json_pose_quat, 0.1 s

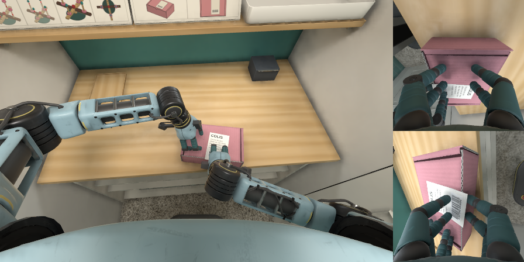R 344 -75 71, 57 -7 -82, -81 10 -58, 25, tips 19 -21 131, 19 21 131, -19 20 131, -19 -21 131. L 409 3 84, 0 -29 -96, 99 -11 3, 43, tips 18 30 131, 19 -30 131, -19 -30 131, -19 30 131. Base. Head 0 60. Camera 117 -1 648, 51 0 -86, 0 -100 0
{"right": {"position": [0.344, -0.075, 0.071], "rotation": [0.201, -0.632, 0.714, -0.226], "gripper": 0.025, "thumb": [0.019, -0.021, 0.131], "index": [0.019, 0.021, 0.131], "middle": [-0.019, 0.020, 0.131], "ring": [-0.019, -0.021, 0.131]}, "left": {"position": [0.409, 0.003, 0.084], "rotation": [0.109, 0.738, 0.659, -0.097], "gripper": 0.043, "thumb": [0.018, 0.030, 0.131], "index": [0.019, -0.030, 0.131], "middle": [-0.019, -0.030, 0.131], "ring": [-0.019, 0.030, 0.131]}, "base": [0.000, 0.000, 0.000], "head": [-0.001, 1.040]}

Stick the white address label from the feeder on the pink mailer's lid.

{"right": {"position": [0.346, -0.075, 0.076], "rotation": [0.200, -0.632, 0.714, -0.226], "thumb": [0.019, -0.020, 0.131], "middle": [-0.019, 0.021, 0.131]}, "left": {"position": [0.409, 0.004, 0.076], "rotation": [0.113, 0.739, 0.658, -0.097], "gripper": 0.046, "thumb": [0.019, 0.030, 0.131], "index": [0.019, -0.031, 0.132]}}
